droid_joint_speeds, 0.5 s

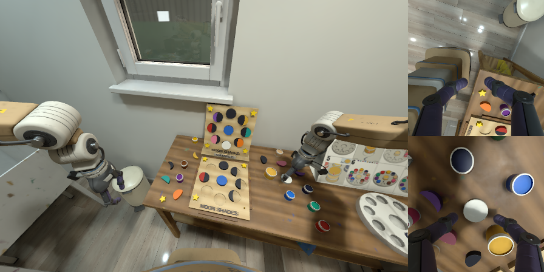R joints 92 38 -125 70 -57 12 1, 443 -401 47, 0 0 -100, -56 83 0, 57, tips 0 -37 146, 0 37 147. L joints 109 47 -118 127 -71 1 -5, 308 300 147, 0 0 -100, 99 13 0, 27, tips 0 22 146, 0 -21 147. Torso joints 568. Base. Camera 101 0 622, 72 1 -69, 1 -100 0

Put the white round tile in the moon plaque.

[-0.14, -0.06, -0.01, -0.15, 0.10, 0.01, -0.04, 0.54, 0.000, 0.000, 0.000, 0.000, 0.000, 0.000, 0.00, 0.00, 0.00, 0.00, 0.00, 0.00, 0.00, 0.79, 0.000, 0.000, 0.000, 0.000, 0.000, 0.000, 0.000, 0.000, 0.000, 0.000]
